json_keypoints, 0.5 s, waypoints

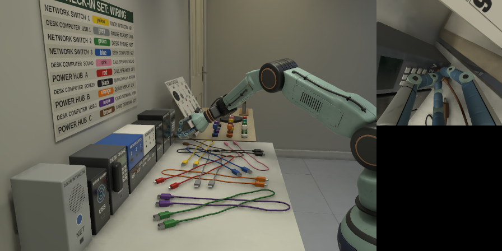R 611 -490 38, 86 2 -52, -52 -1 -86, 0, tips 0 0 142, 11 3 146, -12 4 146. Base. Camera 317 822 381, 18 -96 -22, -98 -18 -1
{"arm": {"points": [508.4, -492.4, 100.1, 616.3, -490.4, 46.6, 605.8, -490.5, 29.3], "thumb": [0.0, -0.5, 141.8], "index": [11.3, 3.3, 146.2], "middle": [-11.6, 3.5, 145.8]}, "base": [0.0, 0.0, 0.000]}

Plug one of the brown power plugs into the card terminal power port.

{"arm": {"points": [508.7, -493.3, 98.4, 616.4, -491.3, 44.7, 606.1, -491.4, 27.6], "thumb": [0.0, 0.5, 140.9], "index": [9.3, 2.3, 145.2], "middle": [-9.7, 2.5, 144.9]}}
